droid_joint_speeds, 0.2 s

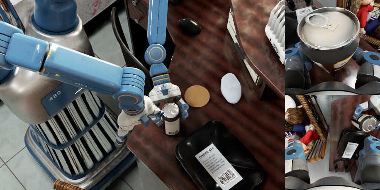R joints -24 53 3 80 -24 59 -49, 513 52 287, 0 0 -100, 0 100 0, 115, tips 0 -72 116, 15 70 117, -15 70 117. L joints 78 85 49 115 -20 -17 -3, 492 198 86, 77 -45 -46, -50 -86 0, 58, tips 0 40 116, 15 -40 117, -15 -41 117. Torso joints 263. Camera 922 -201 1319, -40 28 -87, 68 73 -8

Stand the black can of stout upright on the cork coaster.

[0.00, 0.00, 0.00, 0.01, 0.00, 0.00, 0.00, 0.00, 0.000, 0.000, 0.000, 0.000, 0.000, 0.000, 0.000, 0.000, 0.000, -0.01, -0.14, 0.03, 0.10, 0.07, -0.02, 0.04, 0.62, 0.000, 0.000, 0.000, 0.000, 0.000, 0.000, 0.000, 0.000, 0.000, 0.000]
